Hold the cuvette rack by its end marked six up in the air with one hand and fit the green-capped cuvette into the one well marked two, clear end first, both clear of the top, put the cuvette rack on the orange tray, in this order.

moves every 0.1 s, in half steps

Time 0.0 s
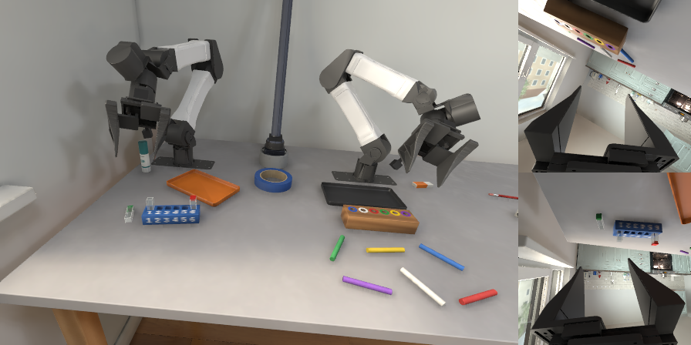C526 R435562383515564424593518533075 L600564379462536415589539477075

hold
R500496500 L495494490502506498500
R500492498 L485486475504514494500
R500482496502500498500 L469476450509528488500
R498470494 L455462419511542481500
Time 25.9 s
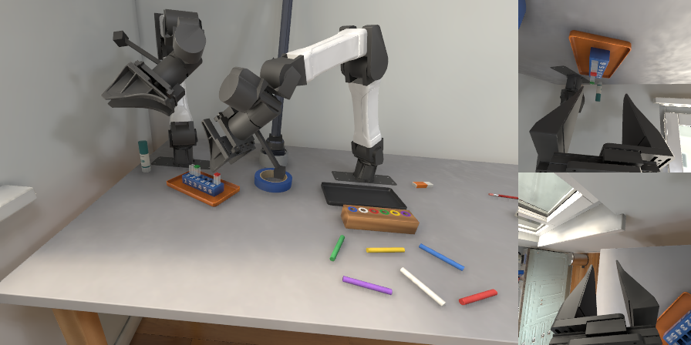C526 R426531379444563446480553583038 L487566389438569538452505412068

L531470510
hold
hold
hold
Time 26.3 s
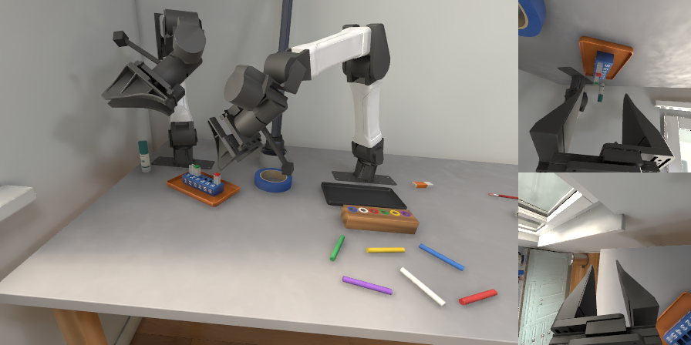C526 R426531379444563446480553583038 L491565390441570540451509413068

hold
hold
hold
hold
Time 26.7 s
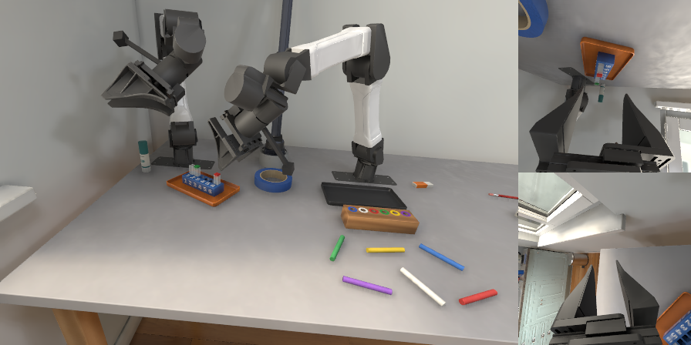C526 R426531379444563446480553583038 L491565390441570541451510413068

hold
hold
hold
hold
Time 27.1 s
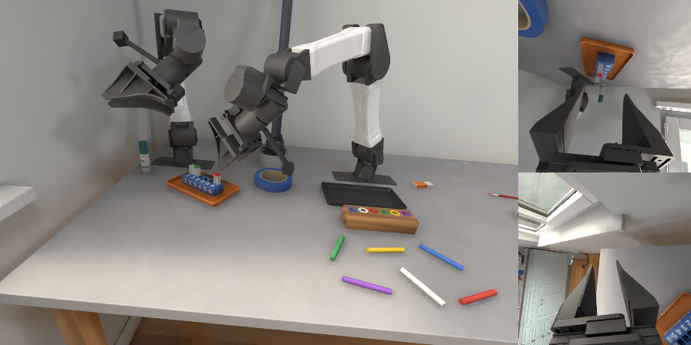C526 R426531379444563446480553583038 L491565390441570541451510413068

done
